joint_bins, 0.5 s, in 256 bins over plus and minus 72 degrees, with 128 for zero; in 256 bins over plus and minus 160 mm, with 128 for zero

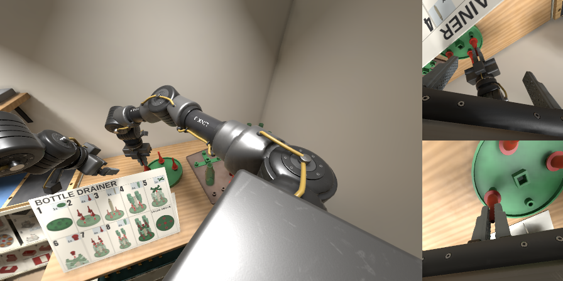R joints 92 15 -123 51 -65 21 3, 662 -266 126, 0 0 -100, -79 -61 0, 9. L joints 118 -8 -123 87 -35 0 106, 607 -118 315, 44 -37 -82, 90 17 40, 110. Torso joints 855. Base. Head -55 41. Camera 99 -69 708, 43 -61 -66, -82 -58 0

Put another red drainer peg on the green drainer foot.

127 128 128 128 129 127 128 0 128 128 128 128 128 128 128 255 128 128 128 128 128 128
